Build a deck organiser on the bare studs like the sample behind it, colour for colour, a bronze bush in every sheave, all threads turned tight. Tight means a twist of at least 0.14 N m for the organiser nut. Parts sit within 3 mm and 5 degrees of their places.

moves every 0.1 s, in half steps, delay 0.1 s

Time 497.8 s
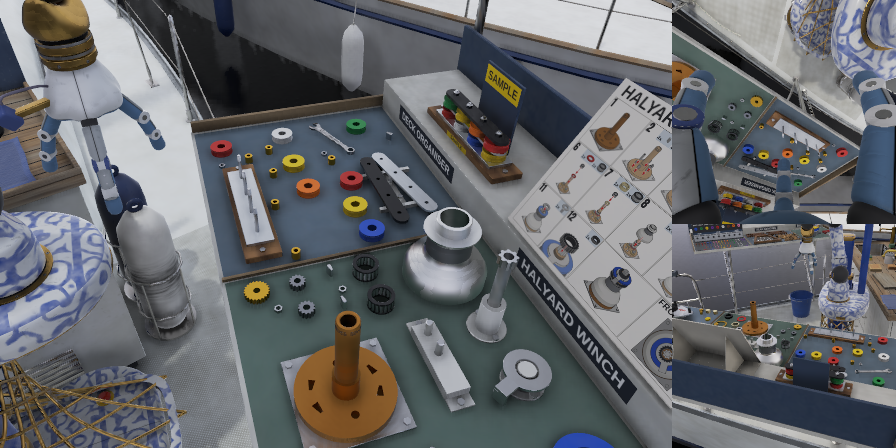C542 R422600394500600500461500592142t500418647i571541647m429541647e341548392

hold
R500494500
R500480500e500482500
R500464500e500464500
R500454500e500454500
R500452500e501456502
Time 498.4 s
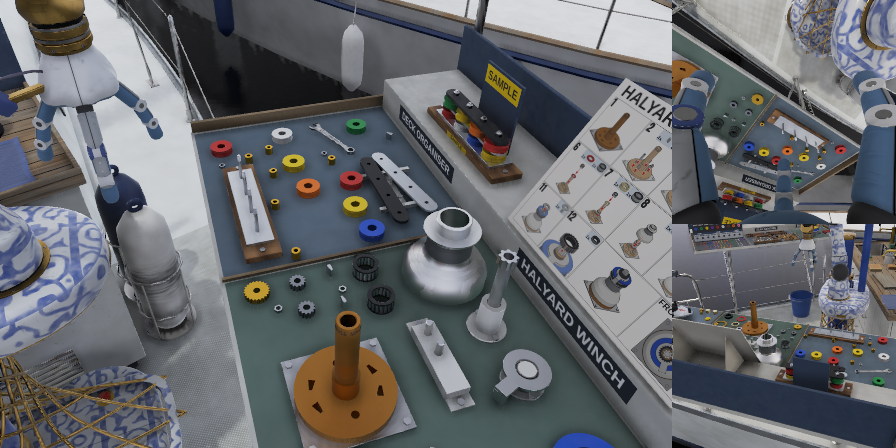C542 R422595394500600500461500592142t500418647i571541647m429541647e341544392

R500456500e500458500
R500470500e499462498
Re499478498
hold
hold
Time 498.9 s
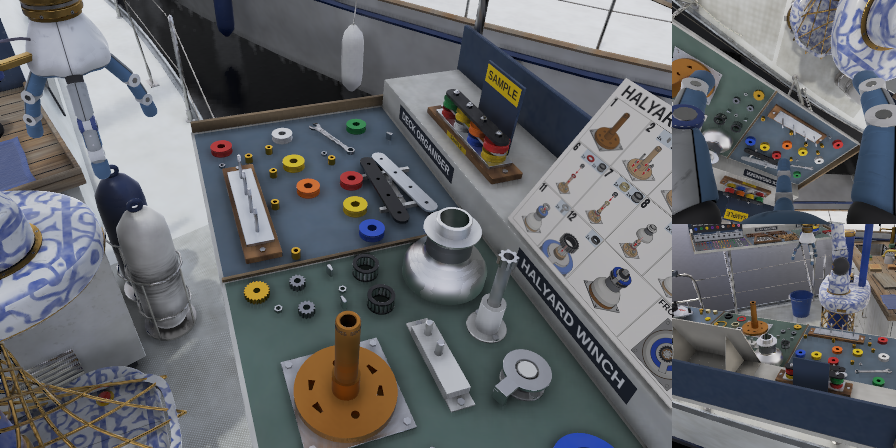C542 R422587394500600500461500592142t500418647i571541647m429541647e341534392

hold
hold
B501500500
B505501500
B514501500
B523502500
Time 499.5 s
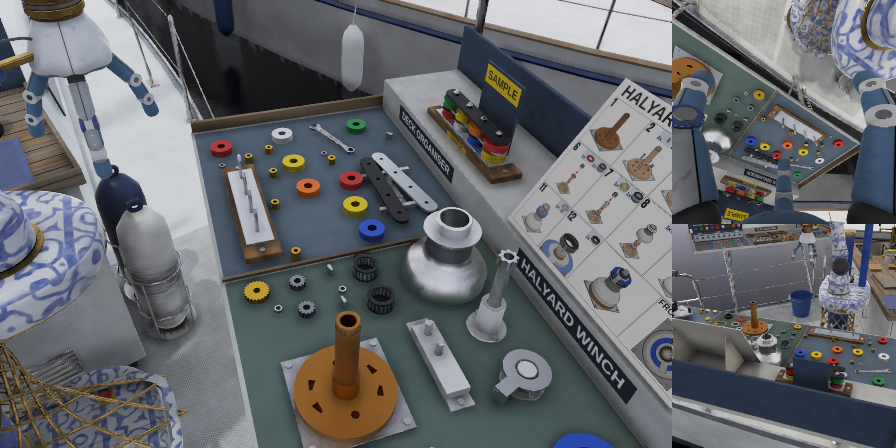C542 R423587394500600500461500592142t500418647i571541647m429541647e342534392

B531503500
B537504500
B542505500
B545505499
B546504499
